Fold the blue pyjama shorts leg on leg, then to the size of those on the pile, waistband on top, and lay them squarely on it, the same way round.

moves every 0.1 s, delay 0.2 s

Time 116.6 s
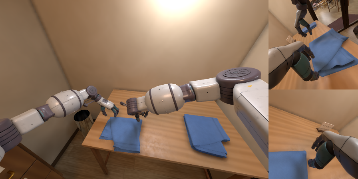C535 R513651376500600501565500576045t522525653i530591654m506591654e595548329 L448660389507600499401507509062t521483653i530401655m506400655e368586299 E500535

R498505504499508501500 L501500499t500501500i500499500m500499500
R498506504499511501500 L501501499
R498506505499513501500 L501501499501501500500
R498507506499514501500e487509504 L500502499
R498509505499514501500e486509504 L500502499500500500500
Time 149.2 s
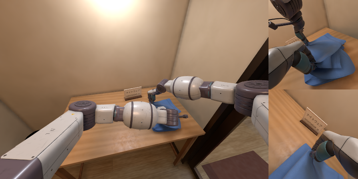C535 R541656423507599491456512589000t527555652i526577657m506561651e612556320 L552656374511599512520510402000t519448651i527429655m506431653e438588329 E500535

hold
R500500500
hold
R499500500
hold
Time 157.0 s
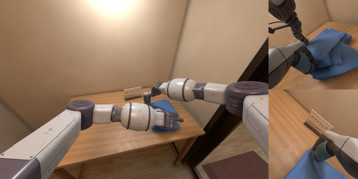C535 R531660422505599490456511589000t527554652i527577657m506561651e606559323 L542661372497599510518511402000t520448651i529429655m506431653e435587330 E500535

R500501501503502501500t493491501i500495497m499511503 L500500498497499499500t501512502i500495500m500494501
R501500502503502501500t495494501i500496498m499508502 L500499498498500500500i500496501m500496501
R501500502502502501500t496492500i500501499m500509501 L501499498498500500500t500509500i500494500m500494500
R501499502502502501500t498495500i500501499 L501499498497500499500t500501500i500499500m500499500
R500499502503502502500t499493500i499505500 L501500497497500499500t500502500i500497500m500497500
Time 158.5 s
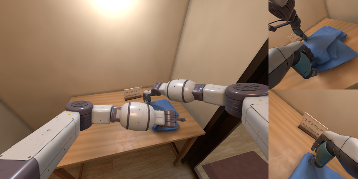C535 R530659429500600499464501593034t522530654i530584655m506584655e606560323 L543660364500600500519500402037t521471653i530413655m506413655e434588329 E500535

R499501511t500503499 L503501486
R498501508t499505499 L503501487
R499500506t499506499 L503501489
R499499504 L502500491
R500498503t500505499 L502500491
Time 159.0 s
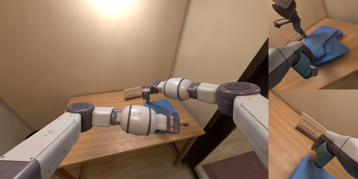C535 R528659435500600499464501593035t521529653i530585655m506584655e600561326 L545659356500600501519500402037t521471653i530413655m506413655e435590328 E500535

R500495502 L502498492
R500493502 L502495493e503497501
R500490502 L501492494e502494502
R500488501t500499501 L501490493
R500487500t500498501 L501488493
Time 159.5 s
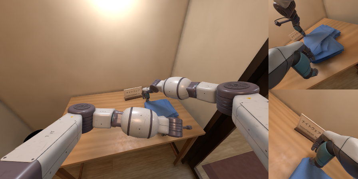C535 R528657437500600499464501593030t521534653i530585655m506584655e599561326 L546658352500600500519500402037t521471653i530413655m506413655e436591328 E500536

R500485501 L501486494
R500484501t500499500 L501485495
R500485500e503490500 L501485496
R500486500e502490501 L500487498
R500487501 L500488499
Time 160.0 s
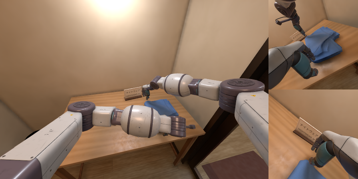C535 R528650437500600500464500593032t521532653i530585655m506584655e601557326 L546652348501600500519500402037t521471653i530413655m506413655e437589329 E500535

R499492500 L500492499
R499496500 L501495499
R500498500
hold
hold
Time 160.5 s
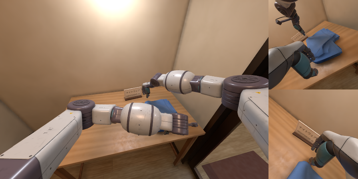C535 R528644437500600500464500593032t521532653i530585655m506584655e602554326 L547646347500600500519500402037t521471653i530413655m506413655e437587330 E500535

hold
L499500502t500499500i500501500m500501500
R501499500t500499500m500501500 L499500504t500498500m500502500e500496502
R502499500 L498501507t500496500m500501500e499496502
R502498501i500501500 L498502510t500492498i500504499m500502499e498497501
R503498501t501498500i500502500m500501500 L498503513t500498500i500503500m500502500
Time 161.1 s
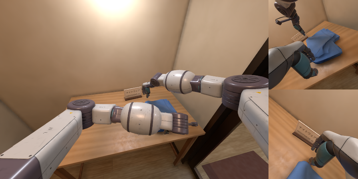C535 R528644437500600499464501593032t521532653i530585655m506585655e602553326 L547646348500600500519500402035t521470653i530414655m506414655e437586330 E500535

R504497501t501499500i500501500 L498503514499500500500t500497500i500502500m500502500
R505498500t500497500i500502500m500502500 L498505515t501488497i500507498m500504499
R505497500t500499500i500501500 L499505515t500500501i500501500m500502500
R505496500t500497500i500503500m500503500 L499506514t500502501i500502501m500504500
R505496500t500499500i500501500m500501500 L499506513t499503502m500504501
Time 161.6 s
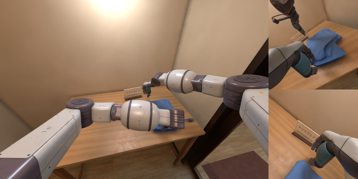C535 R530642438500600499464501593036t521530653i530586655m506586655e603553325 L545648355500600499519499402023t522461652i530419654m506417654e436585330 E500535

R506496501t500496500i500503500m500503500 L500506512t500499500i500504500e501498501
R506496501t500499500i500501500m500501500 L500507511t500494499i500503499m500501500
R506496501t500496500i500504500m500504500 L501507510t500499500i500501500m500501500
R506496500t500499500i500501500m500501500 L501508509t500499500
R506496501t500496500i500504500m500504500 L501508509t501492498i500506499m500504499
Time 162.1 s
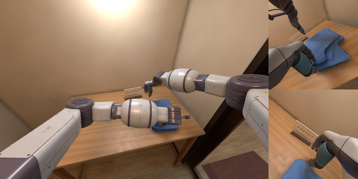C535 R533640438500600500464500593043t521526653i530590655m506590655e605552325 L545651362500600499519499402018t522461653i530423654m506422655e436585330 E500535

R507496501t500499500i500501500m500500499 L501510508t500500501i500501500m500502500
R507496500t500496500i500504500m500504500 L502512507t500501500
R506496500t500499500i500501500m500501500 L502512507t500498500i500501500m500501500
R506496501t500496500i500503500m500504500 L503510506t500501500i500501500m500501500
R506496501t501499500i500501500m500501500e503495499 L505508505e507500500
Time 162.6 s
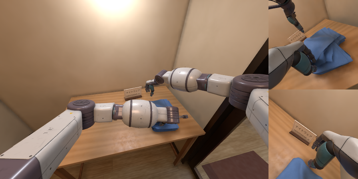C535 R536638438500600500464500593050t521523653i530594655m506593654e608551323 L546656366500600499519499402013t522458653i530424654m506425654e437587329 E500535

R506496501t501496500i500504500m500504500 L506506504
R506496500t500499500i500501500m500501500 L508503503
R506496500t500496500i500504500m500504500 L510503502
R506495501t500499500i500501500m500501500 L511502502
R507495501t500496500i500504500m500504500 L512501502m500499500
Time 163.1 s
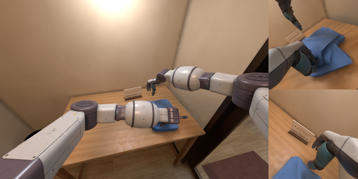C535 R540636438500600499464501593058t521519653i530597655m506597655e609550323 L549660369500600499519499402012t522459653i530426654m506426654e441588329 E500535

R507496501t500499500i500501500m500501500 L512501502
R506496501t500496500i500504500m500504500 L512501502
R506496500t500498500i500501500m500501500 L512501502
R506496500t500495500i500504500m500504500 L513501502e514498500
R506495501t500498500i500501500m500501500 L513501502t500498500m500501500e514497501
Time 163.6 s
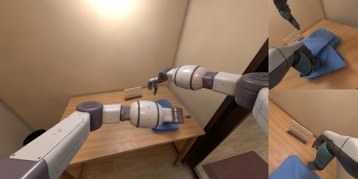C535 R543633439500600500464500593065t521516653i530601655m506601655e611549322 L555661370500600499519499402013t522459653i530426654m506425654e447589329 E500535

R506495501t500496500i500504500m500504500 L512500502t500494498i500502499m500502499
R506497500t500499500i500501500m500501500 L512501501t501492498i500504499
R506496501t500496500i500504500m500504500 L512500502t500495498
R507495501t500498500i500502500m500502500 L513501502t500497499m500501500
R507496500t500495500i500505500m500505500 L513501502
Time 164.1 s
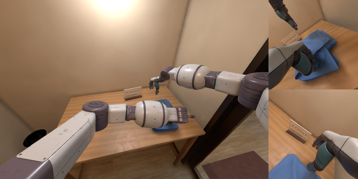C535 R546631439500600499464501593074t521511653i530605655m505605655e613548321 L562661371500600499519499402007t522454652i530427654m506427654e454589329 E500535

R507496501t500498500i500502500m500502500 L513501502e514507495
R506496501t500495500i500504500m500504500 L513501502t500500501
R505497501t500498500i500502500m500502500 L513502501t500501501i500499500
R505497500t500495500i500505500m500505500 L513501502t500502501
R505497500t500498500i500502500m500502500 L513501502i500499501
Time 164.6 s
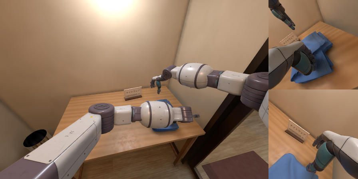C535 R550629439500600500464500593083t521506653i530610655m505610655e615547320 L568662372500600499519499402003t522452651i530429653m506428653e461591327 E500535

R506497501t500495500i500504500m500504500 L512501502t500502501
R505497501t500497500i500502500 L512501502i500499501m500499501
R504498500t500497500i500503500m500503500 L511501502m500500501
R504498500t500498500i500502500m500502500 L509501501
R503498501 L508502501
